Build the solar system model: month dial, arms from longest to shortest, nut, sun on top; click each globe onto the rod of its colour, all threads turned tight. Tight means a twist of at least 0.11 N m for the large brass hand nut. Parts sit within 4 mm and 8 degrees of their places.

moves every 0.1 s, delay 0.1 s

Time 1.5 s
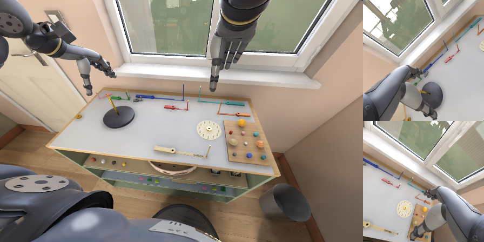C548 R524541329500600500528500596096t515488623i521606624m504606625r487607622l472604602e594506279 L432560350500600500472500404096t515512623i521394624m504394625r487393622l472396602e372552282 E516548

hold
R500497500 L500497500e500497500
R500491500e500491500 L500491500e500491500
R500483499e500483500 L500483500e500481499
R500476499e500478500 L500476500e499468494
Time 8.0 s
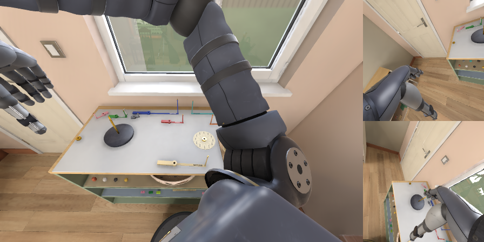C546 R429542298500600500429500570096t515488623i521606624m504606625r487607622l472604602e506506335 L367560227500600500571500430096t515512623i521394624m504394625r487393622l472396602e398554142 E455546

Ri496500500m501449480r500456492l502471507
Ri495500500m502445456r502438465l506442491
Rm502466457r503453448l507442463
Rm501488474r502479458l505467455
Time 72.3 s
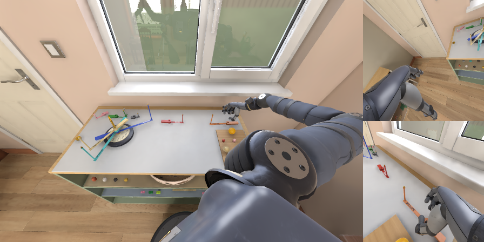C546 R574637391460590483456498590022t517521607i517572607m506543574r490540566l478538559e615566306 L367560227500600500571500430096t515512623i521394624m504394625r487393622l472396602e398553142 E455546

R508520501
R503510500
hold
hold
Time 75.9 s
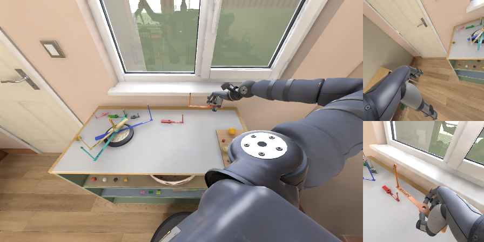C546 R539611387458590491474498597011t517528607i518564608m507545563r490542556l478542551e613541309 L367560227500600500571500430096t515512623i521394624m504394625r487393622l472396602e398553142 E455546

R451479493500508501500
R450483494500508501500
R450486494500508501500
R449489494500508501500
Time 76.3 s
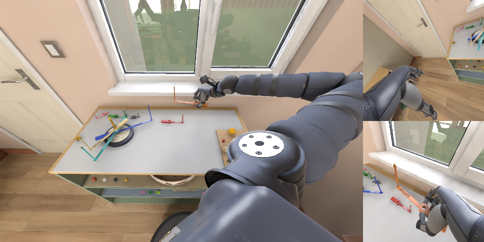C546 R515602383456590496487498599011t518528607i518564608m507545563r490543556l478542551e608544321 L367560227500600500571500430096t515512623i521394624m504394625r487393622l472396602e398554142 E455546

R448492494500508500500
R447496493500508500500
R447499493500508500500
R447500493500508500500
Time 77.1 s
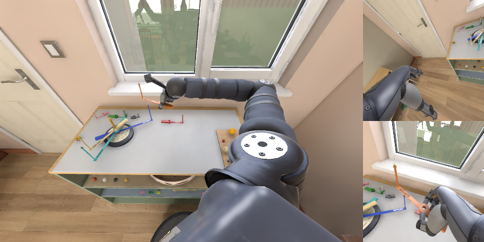C546 R472600378456590505509498600011t518528607i518564608m507545563r490543556l478542551e575565351 L367560227500600500571500430096t515512623i521394624m504394625r487393622l472396602e398554142 E455546

R446498492501507500500e433513516 Le501497499
R447498492500507500500e433510510
R447497492500508500500e435507505
R447499492500507500500e435505499
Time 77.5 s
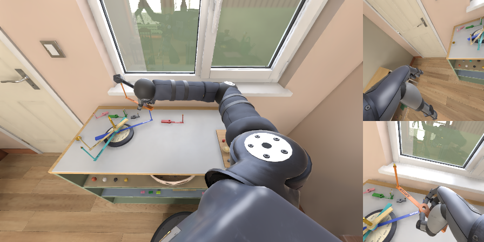C546 R449599375457590510520498598011t518528607i518564608m507545563r490543556l478542551e546570358 L367560227500600500571500430096t515512623i521394624m504394625r487393622l472396602e398553142 E455546

R447500492501506500500e438503494
R448504492501504500500e443502490
R450509493500503500500e449503487
R456516494e459505486
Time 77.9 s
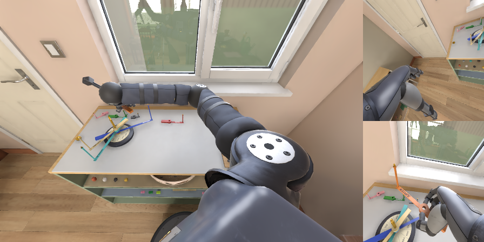C546 R423601371459590514529498596011t518528607i518564608m507545563r490543556l478542551e514572354 L367560227500600500571500430096t515512623i521394624m504394625r487393622l472396602e399553141 E455546

R465522495
R478521497
R488517499
R496509500
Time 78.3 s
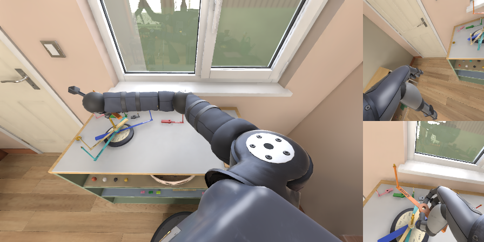C546 R413608370459590515529498596011t518528607i518564608m507545563r490543556l478542551e505575350 L367560227500600500571500430096t515512623i521394624m504394625r487393622l472396602e399553142 E455546

hold
hold
hold
hold
R498499499
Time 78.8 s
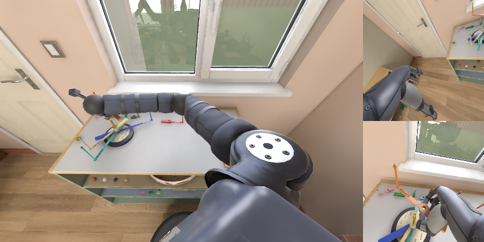C546 R412610370459590515529498596011t518528607i518564608m507545563r490543556l478542551e504576349 L367560227500600500571500430096t515512623i521394624m504394625r487393622l472396602e398553142 E455546

R496499498500501500500
R495499498
R494500497500501500500
R494500497500501500500
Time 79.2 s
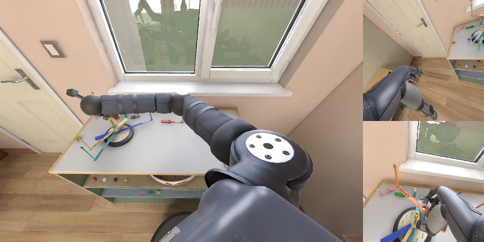C546 R410610369459590515530498595011t518528607i518564608m507545563r490543556l478542551e501576348 L367560227500600500571500430096t515512623i521394624m504394625r487393622l472396602e398553142 E455546

R495499498
R495499498500501500500
R495499498
R496501498500501500500
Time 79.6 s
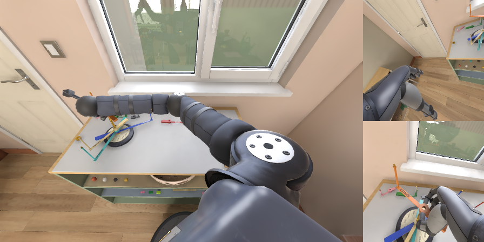C546 R408610368459590515531498595011t518528607i518564608m507545563r490543556l478542551e499576347 L367560227500600500571500430096t515512623i521394624m504394625r487393622l472396602e398553142 E455546

R497503499
R498505499
R500505500
R501505500
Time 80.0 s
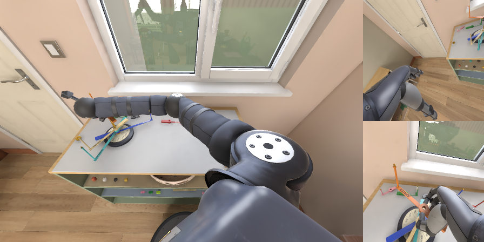C546 R407611367459590516532498595011t518528607i518564608m507545563r490543556l478542551e498577346 L367560227500600500571500430096t515512623i521394624m504394625r487393622l472396602e398553142 E455546

R501505500
R500505500
R500506500
R500506500
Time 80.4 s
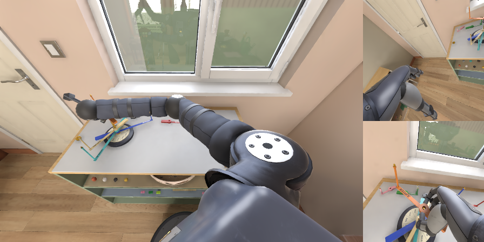C546 R407614367459590516532498595011t518528607i518564608m507545563r490543556l478542551e498578345 L367560227500600500571500430096t515512623i521394624m504394625r487393622l472396602e398553142 E455546

R500505500
R501505500
R501506500
R500506500
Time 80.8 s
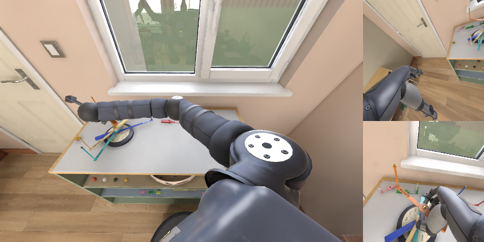C546 R407616367459590516532498595011t518528607i518564608m507545563r490543556l478542551e498579345 L367560227500600500571500430096t515512623i521394624m504394625r487393622l472396602e398553142 E455546

R500505500e499499500
R500504500
hold
R501501500
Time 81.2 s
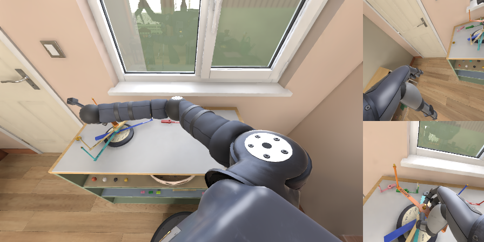C546 R407618367459590516532498595011t518528607i518564608m507545563r490543556l478542551e498579345 L367560227500600500571500430096t515512623i521394624m504394625r487393622l472396602e398553142 E455546

hold
hold
R500507500
R500515500
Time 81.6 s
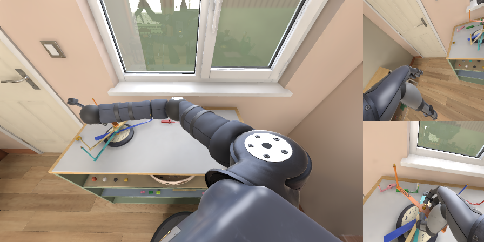C546 R407620367459590516532498595011t518528607i518564608m507545563r490543556l478542551e498580345 L367560227500600500571500430096t515512623i521394624m504394625r487393622l472396602e398553142 E455546

R500522500
R500525500
R501523500
R501517500
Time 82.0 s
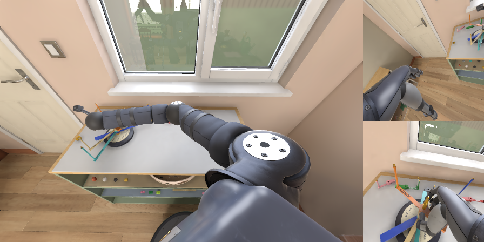C546 R407628367459590516532498595011t518528607i518564608m507545563r490543556l478542551e498584343 L367560227500600500571500430096t515512623i521394624m504394625r487393622l472396602e398553142 E455546

R500512500
R500508500t501506497i501492497
R500505500t500502499i500497499e499499500
Rt500499500i500501500
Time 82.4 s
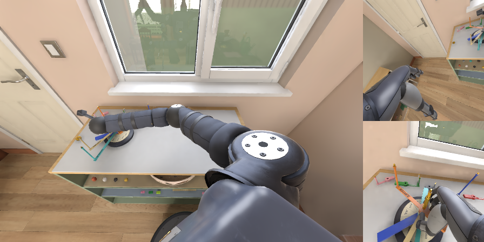C546 R407633367459590516532498595011t518528607i518564608m507545563r490543556l478542551e498586342 L367560227500600500571500430096t515512623i521394624m504394625r487393622l472396602e398553142 E455546

Rt500497500i500502500
Rt500496501i500503500
Rt500495501i500504500
Rt499495500i499506500m500499505r500498504l501498504
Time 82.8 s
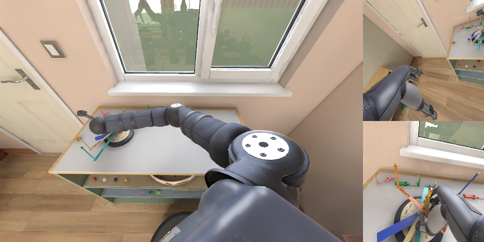C546 R406634367459590516532498595016t518525607i518567608m507545563r490543556l478542551e498586342 L367560227500600500571500430096t515512623i521394624m504394625r487393622l472396602e398553142 E455546

Rt499497499i499505499m500498507l500499503
Rt499499499m500498508r500498507l501498506
Rm500500506r500499504
Rm500501504r500500504l500500503
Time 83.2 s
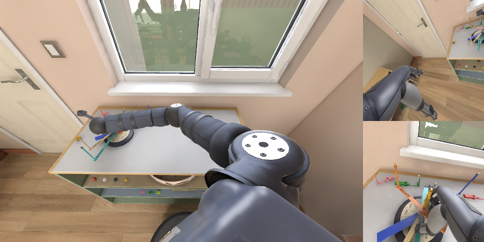C546 R406634367459590516532498595021t517521607i517572607m507542570r490541562l478540556e498586342 L367560227500600500571500430096t515512623i521394624m504394625r487393622l472396602e398553142 E455546

Rm500501503r500500502l500500502
Rr500500502l500500502
hold
Rr500499502
R501499500
R505492498
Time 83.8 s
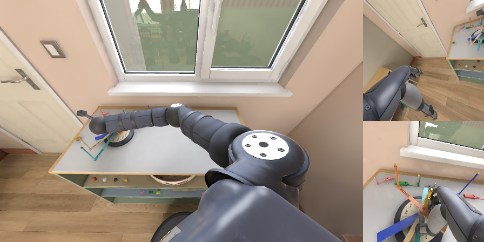C546 R407634367459590516532498595022t517521607i517573607m507543574r490540566l478539559e498586343 L367560227500600500571500430096t515512623i521394624m504394625r487393622l472396602e398553142 E455546

R512485496
R524480493500498499500
R536481492499497497500
R545491497499496496500e540495519
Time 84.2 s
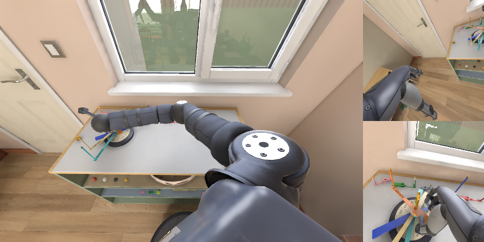C546 R414627365460590515530498595022t517521607i517573607m507543574r490540566l478539559e503585346 L367560227500600500571500430096t515512623i521394624m504394625r487393622l472396602e398553142 E455546

R550502504499495496500e547496518
R551509510498495495500e550499514
R550512512498495495500e551497511
R548514513499495496500
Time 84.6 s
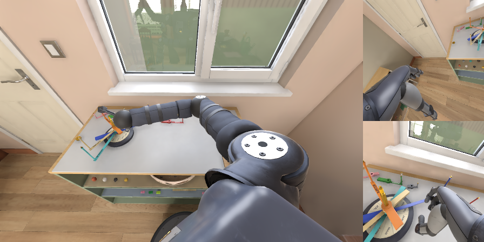C546 R435628367465593511524498597022t517521607i517573607m507543574r490540566l478539559e522583353 L367560227500600500571500430096t515512623i521394624m504394625r487393622l472396602e398553142 E455546

R548514513499495495500
R548514514499494495500
R547514515499494496500
R547514517499495496500e545486498
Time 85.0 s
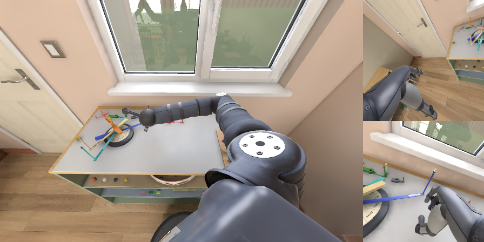C546 R456634373470595507515497599022t517521607i517573607m507543574r490540566l478539559e544582355 L367560227500600500571500430096t515512623i521394624m504394625r487393622l472396602e398554142 E455546

R546515518499495495500
R543514522499495495500
R540515526499495495500
R527513532500496497500
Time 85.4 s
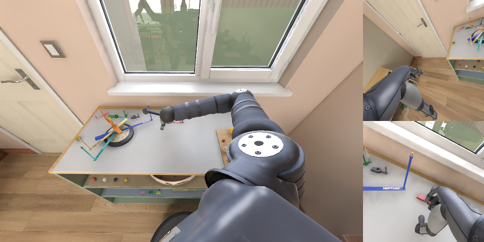C546 R475641382477597504507498600022t517521607i517573607m507543574r490540566l478539559e562576354 L367560227500600500571500430096t515512623i521394624m504394625r487393622l472396602e398553142 E455546

R514511534500498498500
R505509527500499499500
R500508517
R499505508
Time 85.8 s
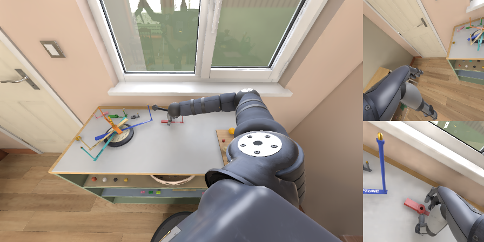C546 R481645394479598502504498600022t517521607i517573607m507543574r490540566l478539559e567575352 L367560227500600500571500430096t515512623i521394624m504394625r487393622l472396602e398553141 E455546

R500501502
hold
hold
R500505500
